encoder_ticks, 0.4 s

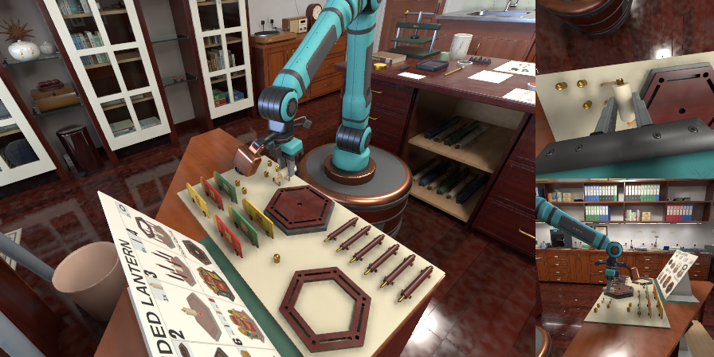R joints -4 6 112 1 70 10, 646 45 73, -14 1 -99, 12 99 0, 27. Base. Camera 1198 473 546, -59 -55 -58, -65 76 -5
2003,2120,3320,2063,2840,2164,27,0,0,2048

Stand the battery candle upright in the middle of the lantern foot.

1885,2166,3235,2053,2880,2087,0,0,0,2048
